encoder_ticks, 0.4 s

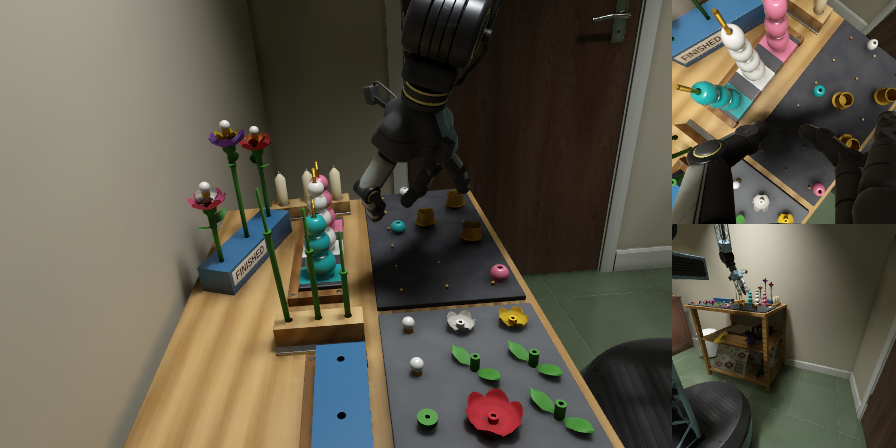R joints -17 38 15 114 121 -35 32, 657 216 925, 28 -25 -93, -68 -73 -1, 40, tips 0 -33 176, 30 120 161, 0 31 178, -30 120 161. Torso joints 553. Base. Camera 573 910 1252, 22 -86 -46, -97 -20 -10
1859,2480,2219,3351,3425,1646,2415,40,0,-33,176,30,120,161,0,31,178,-30,120,161,553,0,0,2048

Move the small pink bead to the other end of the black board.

1756,2479,2194,3428,3410,1627,2630,41,0,-34,176,30,124,158,0,31,178,-30,125,157,553,0,0,2048
